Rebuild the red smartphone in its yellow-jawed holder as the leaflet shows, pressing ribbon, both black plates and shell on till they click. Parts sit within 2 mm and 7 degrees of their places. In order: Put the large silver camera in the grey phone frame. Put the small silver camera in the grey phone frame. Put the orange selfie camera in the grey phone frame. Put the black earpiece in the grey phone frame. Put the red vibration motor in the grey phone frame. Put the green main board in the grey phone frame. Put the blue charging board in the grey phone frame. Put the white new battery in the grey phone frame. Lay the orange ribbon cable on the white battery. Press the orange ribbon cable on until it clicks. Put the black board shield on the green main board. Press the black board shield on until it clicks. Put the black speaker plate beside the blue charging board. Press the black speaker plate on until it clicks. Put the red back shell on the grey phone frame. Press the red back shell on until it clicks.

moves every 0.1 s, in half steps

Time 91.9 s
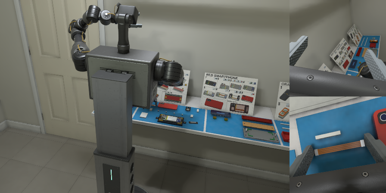C528 R520754698514585550596500474097e559667631 L497575651598507520515542411110e388597673

R520428470
R538438443
R554462423e585488473
R562486409
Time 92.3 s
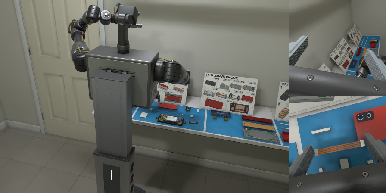C528 R526743688513585550597500474097e573663628 L497575651598507520515542411110e388597673

R565496404
R564502401
R565502404
R563502403
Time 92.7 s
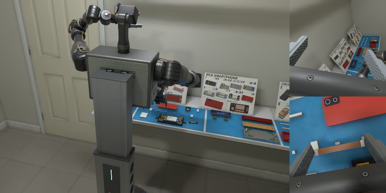C528 R539742669513585550597500474097e589664618 L497575651598507520515542411110e388597673

R564502401
R563502403
R563504403
R558512411e572492419
